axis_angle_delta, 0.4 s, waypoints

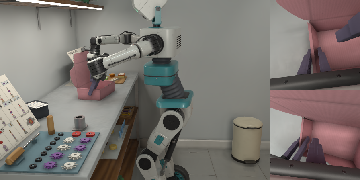R 499 65 119, 6 26 -96, 1 -96 -26, 0. L 478 131 47, 48 -3 -87, -1 -100 3, 20. Base. Camera -322 1683 512, 30 -92 -25, -95 -30 -3

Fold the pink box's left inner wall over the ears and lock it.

right position: 2.3 6.3 -2.0; rotation: 0.88 0.48 0.08 5.0
left position: -0.1 0.7 -1.0; rotation: 0.82 0.56 0.13 2.0; gripper: 1.1
base: 0.0 0.0 0.0
